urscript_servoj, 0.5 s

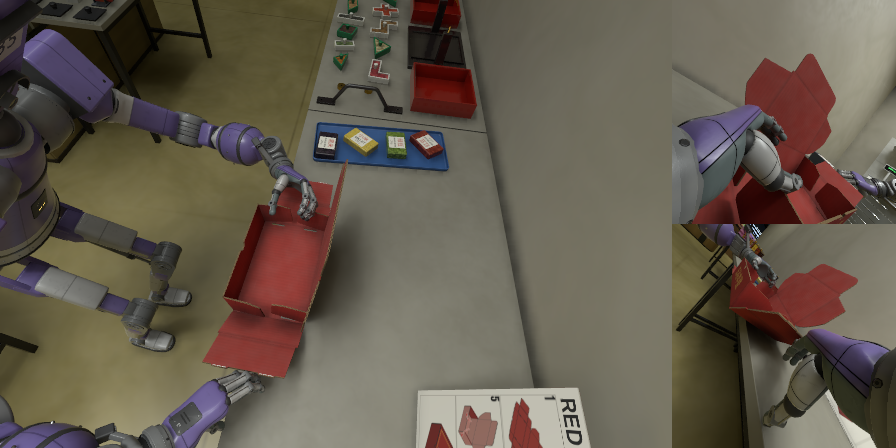R joints 58 51 -1 88 93 -67 -64, 586 -335 818, 41 16 -90, 46 81 36, 83, tips 15 -2 124, 21 96 125, 4 96 125, -12 97 121. L joints 64 33 -25 86 124 -39 -7, 604 71 874, -6 -99 -13, -95 10 -29, 59, tips 17 -12 125, 21 -85 125, 4 -86 125, -12 -89 122. Torso joints 279. Base. Camera 739 -380 1528, -2 55 -83, 99 12 6
servoj([1.0140, 0.8918, -0.0255, 1.5425, 1.6310, -1.1696, -1.1246]) # right
rq_move(35) # right
set_thumb([0.015, -0.002, 0.124]) # right
set_index([0.021, 0.096, 0.125]) # right
set_middle([0.004, 0.096, 0.125]) # right
set_ring([-0.012, 0.097, 0.121]) # right
servoj([1.1232, 0.5732, -0.4406, 1.5039, 2.1678, -0.6864, -0.1195]) # left
rq_move(98) # left
set_thumb([0.017, -0.012, 0.125]) # left
set_index([0.021, -0.085, 0.125]) # left
set_middle([0.004, -0.086, 0.125]) # left
set_ring([-0.012, -0.089, 0.122]) # left
set_torso([0.279])
set_base([0.000, 0.000, 0.0000])

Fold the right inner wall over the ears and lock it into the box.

servoj([1.0990, 0.8907, -0.0649, 1.5454, 1.6325, -1.2159, -1.0898]) # right
rq_move(20) # right
set_thumb([0.015, -0.005, 0.124]) # right
set_index([0.021, 0.099, 0.125]) # right
set_middle([0.004, 0.099, 0.125]) # right
set_ring([-0.012, 0.100, 0.121]) # right
servoj([1.1219, 0.5581, -0.4325, 1.4843, 2.1749, -0.6983, -0.1422]) # left
rq_move(83) # left
set_thumb([0.015, -0.007, 0.125]) # left
set_index([0.021, -0.087, 0.125]) # left
set_middle([0.004, -0.087, 0.125]) # left
set_base([0.000, 0.000, 0.0001])
